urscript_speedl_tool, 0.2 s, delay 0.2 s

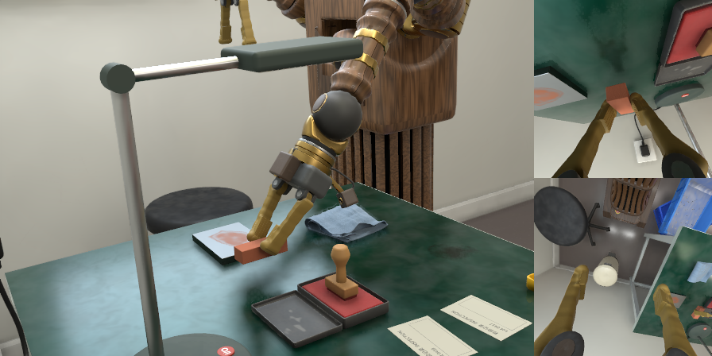R -72 108 1324, 0 100 0, 49 0 -87, 100. L -25 348 798, -56 76 -33, 51 0 -86, 23. Camera 1169, -2 31 95, 100 7 0

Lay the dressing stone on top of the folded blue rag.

speedl(in_tool([0.000, 0.000, 0.000, 0.00, 0.00, 0.00]), a=5) # right
rq_move(0) # right
speedl(in_tool([0.162, -0.054, -0.148, -0.03, 0.00, -0.06]), a=5) # left
rq_move(255) # left
